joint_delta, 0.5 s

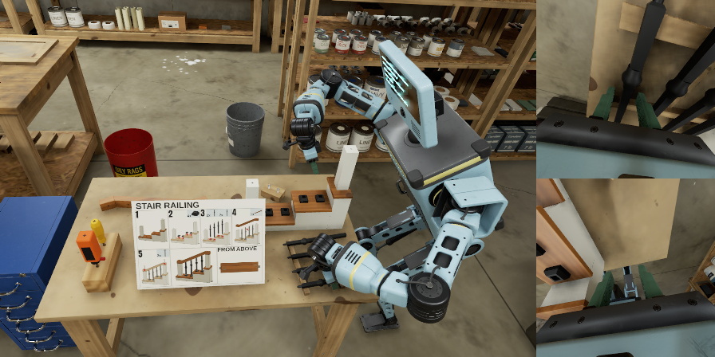R joints 144 35 -107 104 -57 90 64, 436 -157 169, -37 0 -93, -1 -100 0, 44. L joints 116 54 -97 104 99 -89 -123, 442 279 22, -34 -4 -94, 13 -99 0, 38. Torso joints 285. Base. Camera 800 910 1058, -12 -74 -66, -99 11 7

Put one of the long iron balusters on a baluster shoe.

L499500500499499501501462 B500500500
